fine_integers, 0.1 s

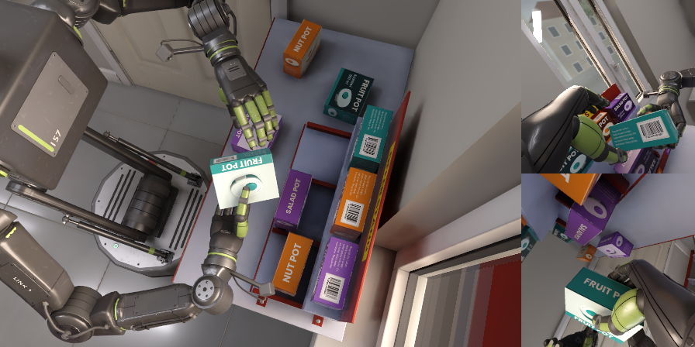R 485 -11 218, -3 90 44, -17 43 -89, 51, tips 16 12 124, 21 79 125, 4 78 125, -13 76 122, -27 88 109. L 465 74 315, 34 -48 -80, -61 53 -58, 82, tips 15 1 125, 21 -95 127, 4 -97 126, -12 -96 122, -28 -99 105. Base. Camera 634 -223 1030, -15 30 -94, 95 31 -6
48451,-1070,21786,-11116,739,1701,5150,1585,1190,12421,2101,7924,12525,399,7755,12496,-1260,7568,12154,-2730,8840,10946,46477,7391,31516,-11277,26347,-9214,8210,1525,133,12468,2074,-9486,12732,408,-9669,12554,-1238,-9593,12153,-2827,-9945,10499,0,0,0

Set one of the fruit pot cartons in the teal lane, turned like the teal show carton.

48115,-4882,21999,-9873,2284,2281,3695,1460,2621,12233,2103,7272,12459,410,7496,12450,-1242,7362,12079,-2723,8724,10969,46013,2456,31526,-8275,26962,-10891,7731,1518,-2,12472,2079,-9249,12539,408,-9413,12503,-1241,-9315,12156,-2807,-9705,10616,-4,-6,-2
